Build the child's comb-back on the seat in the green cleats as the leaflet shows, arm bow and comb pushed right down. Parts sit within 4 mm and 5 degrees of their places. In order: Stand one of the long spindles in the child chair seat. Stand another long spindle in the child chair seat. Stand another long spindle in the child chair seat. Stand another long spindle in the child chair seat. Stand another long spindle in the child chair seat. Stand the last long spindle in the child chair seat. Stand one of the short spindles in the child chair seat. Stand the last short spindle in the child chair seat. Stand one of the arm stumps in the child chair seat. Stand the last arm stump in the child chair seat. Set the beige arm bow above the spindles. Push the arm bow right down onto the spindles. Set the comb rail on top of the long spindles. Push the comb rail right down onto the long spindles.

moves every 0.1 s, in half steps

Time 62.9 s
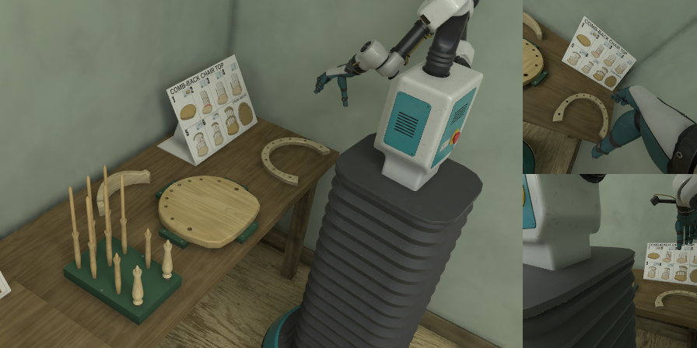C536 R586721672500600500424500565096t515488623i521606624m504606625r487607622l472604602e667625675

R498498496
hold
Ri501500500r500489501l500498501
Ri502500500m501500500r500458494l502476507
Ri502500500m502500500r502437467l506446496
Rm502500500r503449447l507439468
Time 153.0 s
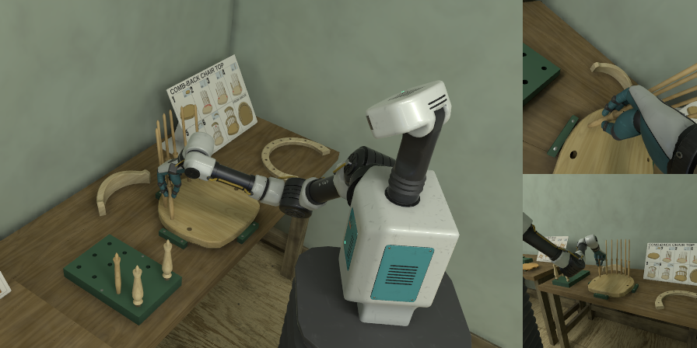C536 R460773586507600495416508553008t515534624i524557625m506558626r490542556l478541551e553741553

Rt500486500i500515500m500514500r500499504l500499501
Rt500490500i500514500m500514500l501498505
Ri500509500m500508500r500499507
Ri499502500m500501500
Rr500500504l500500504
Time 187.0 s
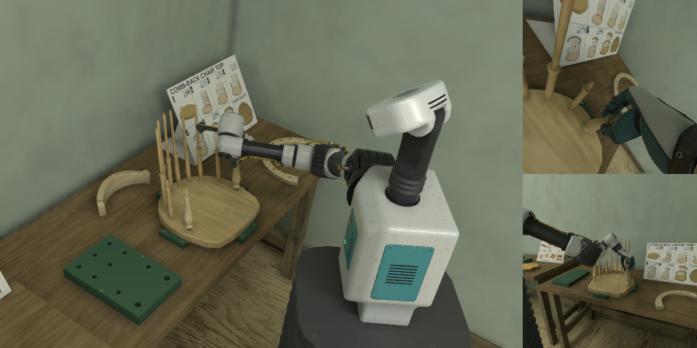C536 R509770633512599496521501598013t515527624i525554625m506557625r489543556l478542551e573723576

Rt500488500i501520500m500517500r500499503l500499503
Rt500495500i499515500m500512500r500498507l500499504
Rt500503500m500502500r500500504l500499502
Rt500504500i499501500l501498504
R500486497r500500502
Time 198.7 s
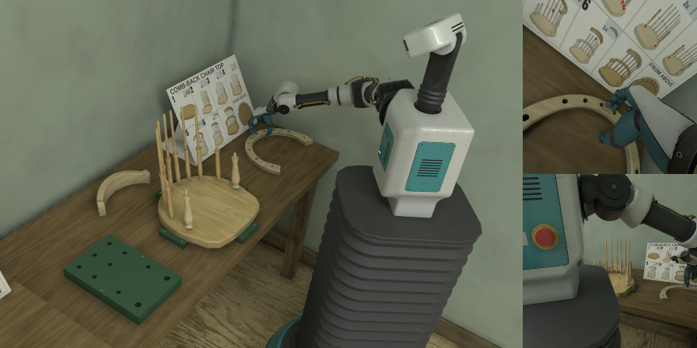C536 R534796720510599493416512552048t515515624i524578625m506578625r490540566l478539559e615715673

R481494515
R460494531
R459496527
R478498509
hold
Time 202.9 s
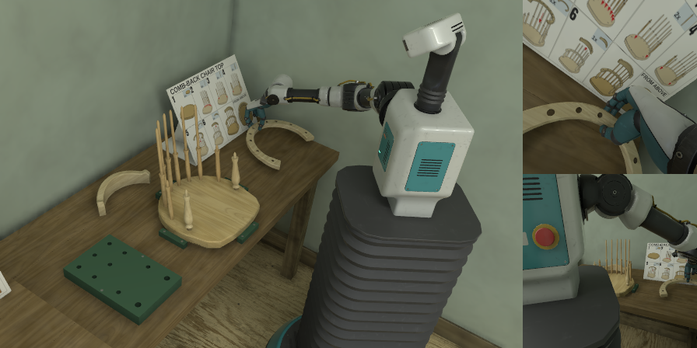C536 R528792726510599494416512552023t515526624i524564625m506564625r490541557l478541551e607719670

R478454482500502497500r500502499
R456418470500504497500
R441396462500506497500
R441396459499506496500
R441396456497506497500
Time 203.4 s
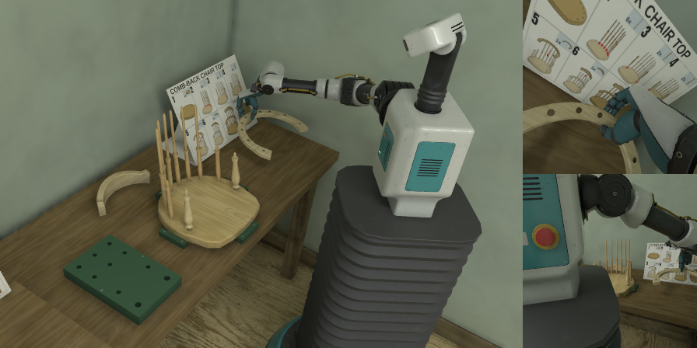C536 R517775719511599493418513555023t515526624i524564625m506564625r490543556l478541551e604714672

R443396455497506497500
R445396455500508497500
R445396452500506497500
R447400451497506497500
R449400447497506497500
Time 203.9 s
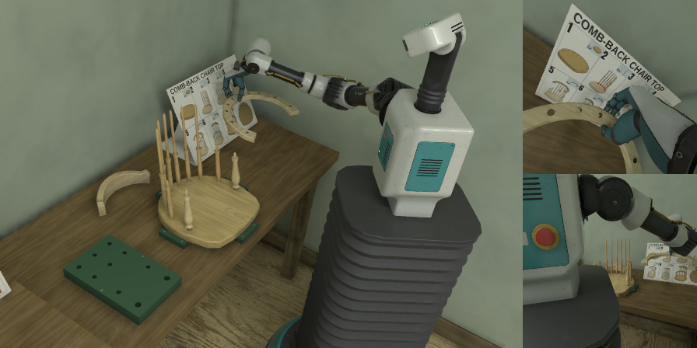C536 R503750708513599492421515560023t515526624i524564625m506564625r490543556l478541551e589717667

R449402441499504496500
R450402437499504496500
R452408430497502494500
R452414424
R451424414497498494500
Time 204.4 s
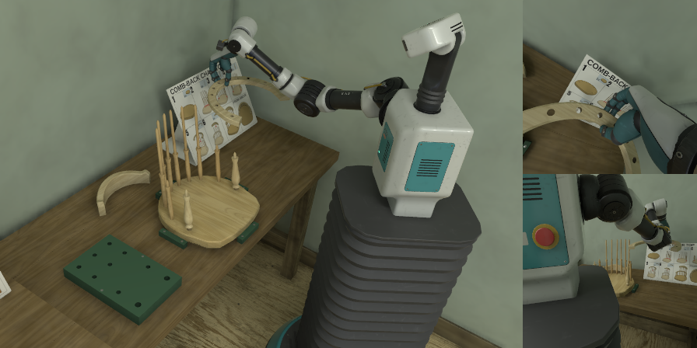C536 R490727692515598490423518562023t515526624i524564625m506564625r490543556l478541551e565715652

R453434410497496494500
R451446402497494494500
R448458399499494496500
R444472394499492496500
R441480394499492496500
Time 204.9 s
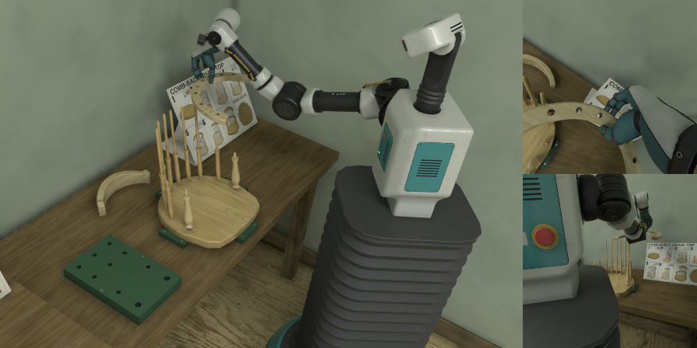C536 R476716668520598490421522558023t515526624i524564625m506564625r490543556l478541551e546708632

R438490397499492496500
R435494399499494496500
R431500401499494496500
R431502406497494497500
R438504418499496499500
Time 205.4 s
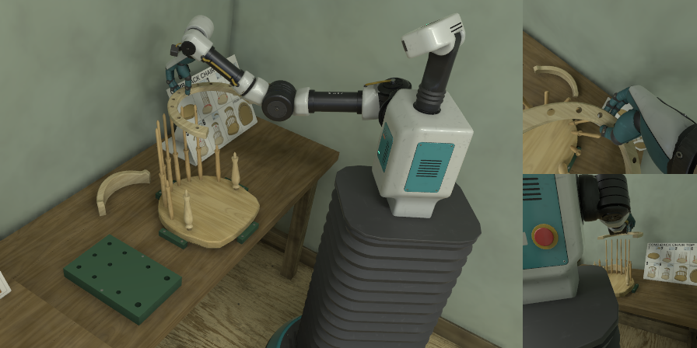C536 R459716643524597490419526553023t515526624i524564625m506564625r490543556l478541551e536697612

R450502437499498499500
R457502447
R471500459500498500500
R488498478
hold
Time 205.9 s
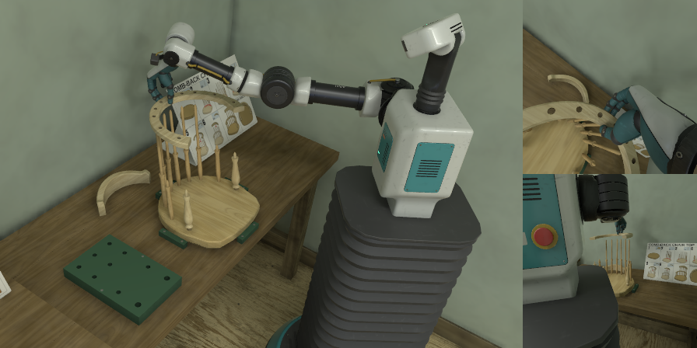C536 R449717631525596490418526551023t516526624i524564625m506564625r490543556l478541551e533682604

R504496499
hold
hold
hold
R507496496
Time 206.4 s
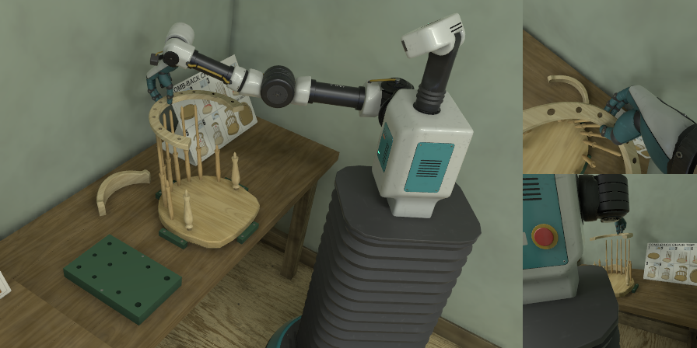C536 R448717631525596490418526551023t516526624i524564625m506564625r490543556l478541551e533682604

R510504496502498496500
R513512493505496493500
R510508493
hold
hold
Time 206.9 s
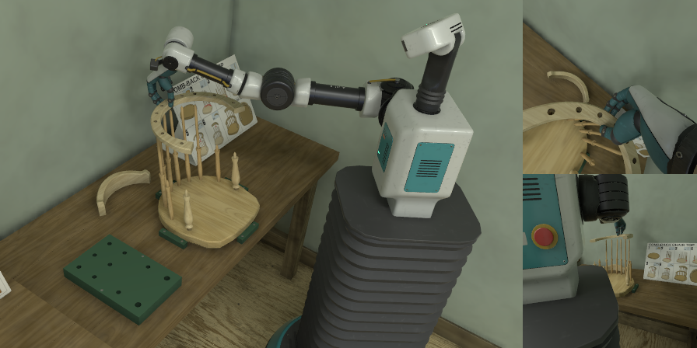C536 R449720631527596493418527551023t516526624i524564625m506564625r490543556l478541551e533683603

hold
hold
hold
hold
R509496498
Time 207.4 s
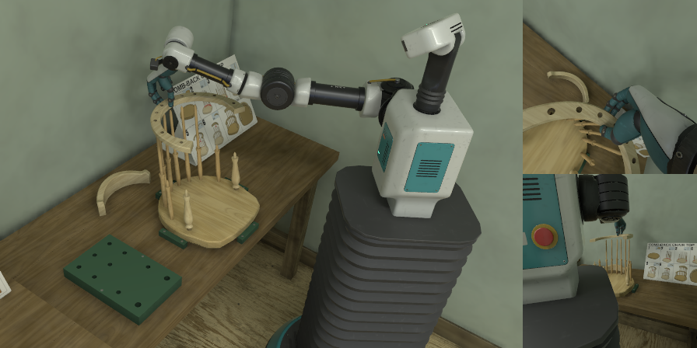C536 R449720631527596493418527551023t516526624i524564625m506564625r490543556l478541551e533683604

R511496498
hold
hold
hold
R503498497
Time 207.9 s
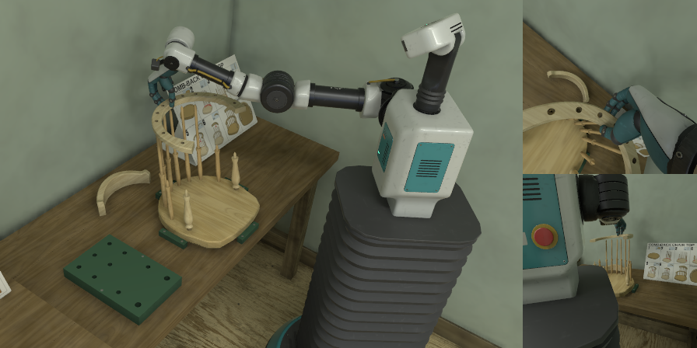C536 R450720631527596493418527551023t516526624i524564625m506564625r490543556l478541551e533686604

R500500497
R502504496
R504506496
R506508500
R506504503
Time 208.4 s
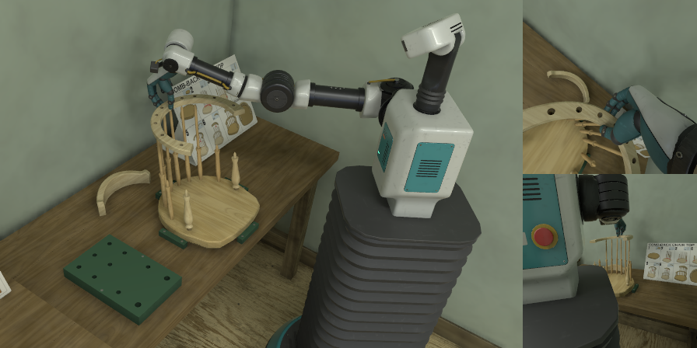C536 R449722631527596493418527551023t516526624i524564625m506564625r490543556l478541551e533685604

R508502503
R510502502
R507502496
R503498492
R502498487501500499500
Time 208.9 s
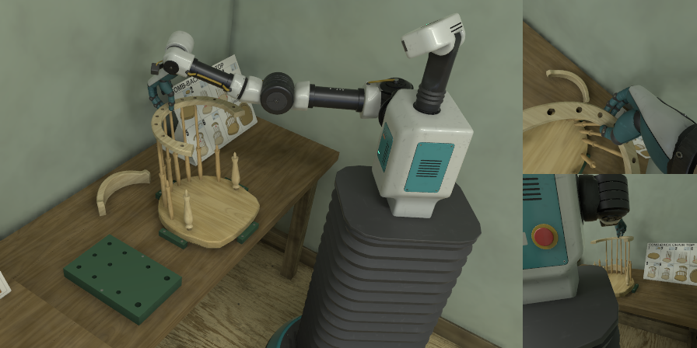C536 R450724631527596493418527551023t515526624i524564625m506564625r490543556l478541551e533687604

R500498489
R502500493
R504502499
R510502502
R510502502
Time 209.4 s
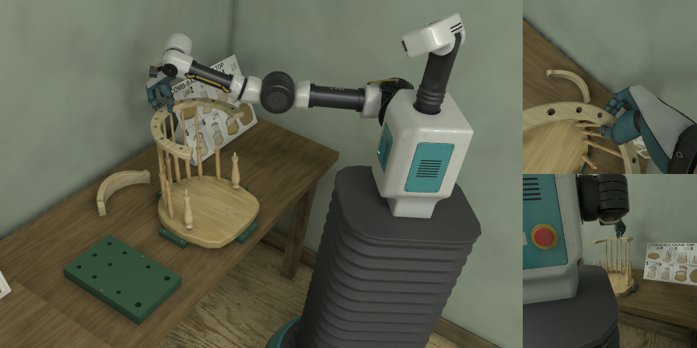C536 R449725630528596493418527551023t515526624i524564625m506564625r490543556l478541551e533686603

R508502500
R509502498499500501500
R509502498494500503500
R507502499491500505500
R506500500
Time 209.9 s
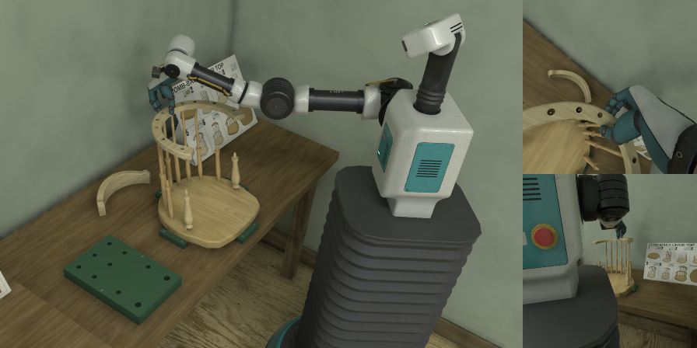C536 R450726631525596490418527550023t515526624i524564625m506564625r490543556l478541551e534692605

hold
hold
hold
hold
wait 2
R503496497
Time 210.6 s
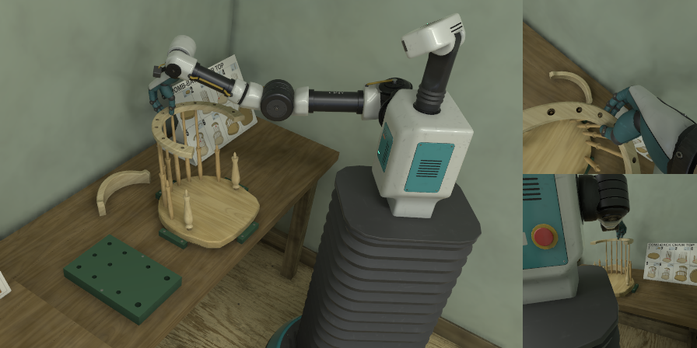C536 R450727631525596490417527550023t515526624i524564625m506564625r490543556l478541551e534693605

hold
hold
hold
R507502496499500501500
R509508495
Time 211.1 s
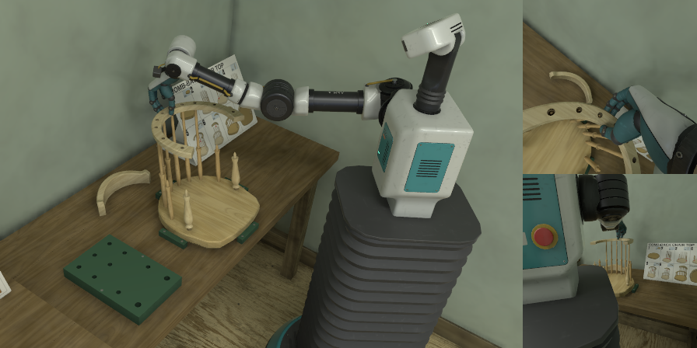C536 R450727631524596489417526550023t515526624i524564625m506564625r490543556l478541551e534694605

R510514493496500501500
R509514492496500501500t501515496i499494499m500494498
R507510496t500505499i499498499m500498499
Rt500498500i500501500m500501500
Rt500496500i500503499m500503499
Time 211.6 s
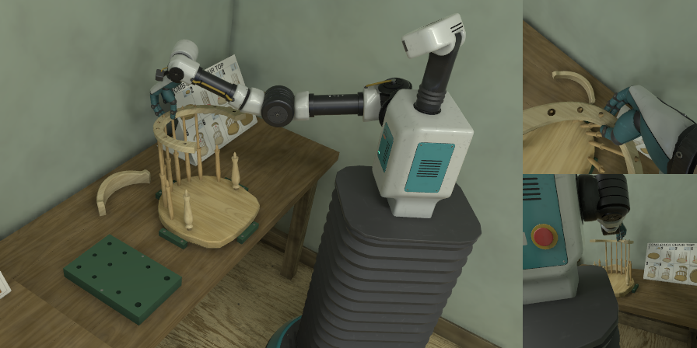C536 R451730630524596487417527549025t514525624i523565625m506565625r490543556l478541551e535698605

R503498497t501495500i500505500m500505500
Rt501488500i500512500m500513500r500498504l500500503
Rt500491500r500499504l500499503
Rt500495500m500507500r500498507l501498506
Rl501499504
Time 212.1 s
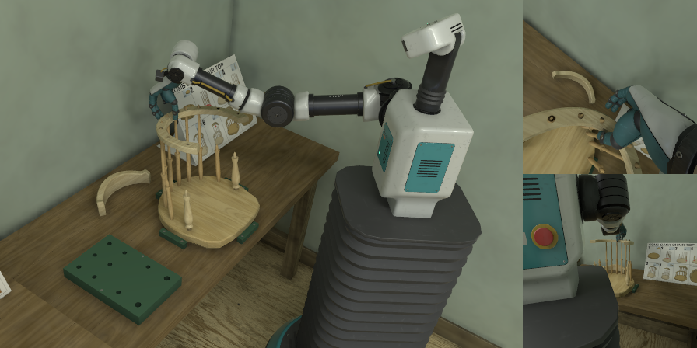C536 R451730630524596487417527549049t515514624i524577625m506578625r490541560l478540555e535699605

Rt500501500r500500504l500500503
Rr500500502l500500502
Rr500500502
hold
Ri500501500r500499501l501500501
hold
Rr500500501
R501480499
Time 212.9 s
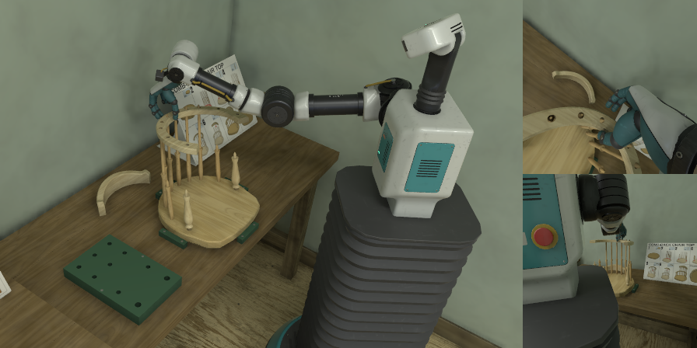C536 R451730630523596487417527549049t515515624i524578625m506578625r490540566l479540559e535699605

R499452501
R497436503503498500500t500488500i500512500m500512500
R500446503507492499500t500477500i500524501m500524500
R506470503511482498500t500475499i500525499m500526500
R508490503516474496500
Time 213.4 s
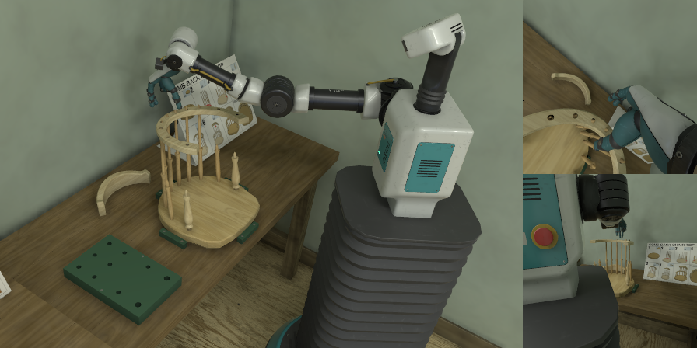C536 R450720631525597492415525545092t515494625i524602626m506600626r490540566l479540559e534690605

R508502500520468495500
R507504499521468497500
R504502496520468498500
R504502496521468500500
R502498493521466500500
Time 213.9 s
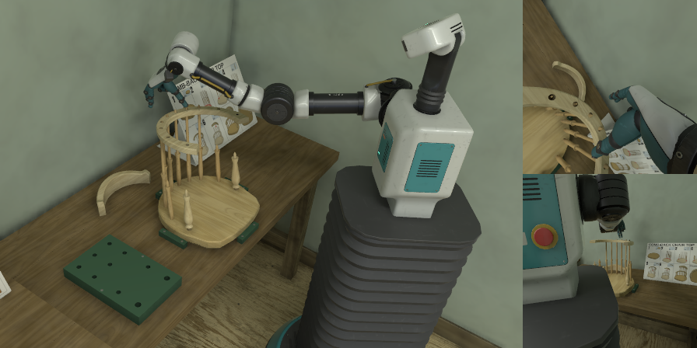C536 R451721632526595516405522524096t515488623i524604625m506607625r490540566l479540559e534696603

R500498492523466501500
R499494490521468502500
R499496487521468505500
R499494487521468505500
R498494486521468505500
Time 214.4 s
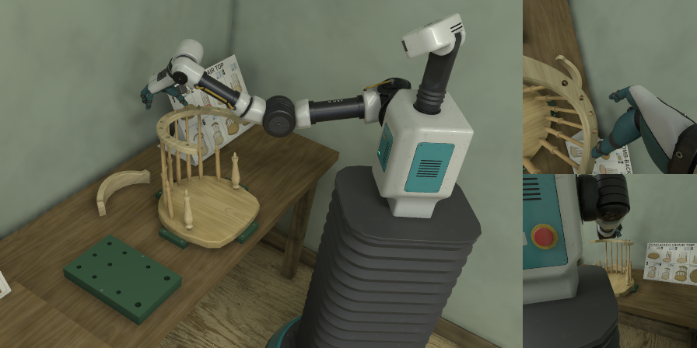C536 R450721631515590540401517500096t515488623i523604625m506607625r490540566l479540559e536704599

R498490486520468507500
R498492486519468509500
R499494484519468509500
R499494484518468511500
R501494483516468512500
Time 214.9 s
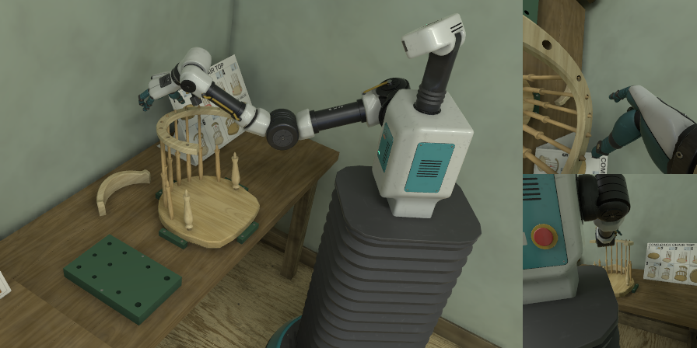C536 R448720628495582557404512474096t515488623i523604625m506607625r490540566l479540559e540713597

R502494485518468514500
R506496486518468514500
R508496488516466515500
R510498491514466515500
R515500492514468515500
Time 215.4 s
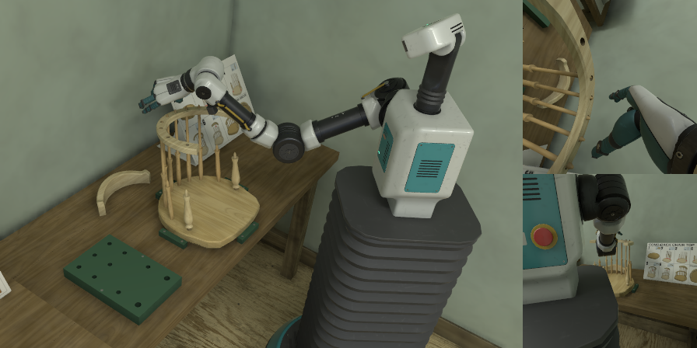C536 R448719626468571562414506449096t515488623i523604625m506607625r490540566l479540559e546725597

R519502494512468516500
R520504495511468517500
R524506500511468517500
R530508503509468519500
R535512506509468519500
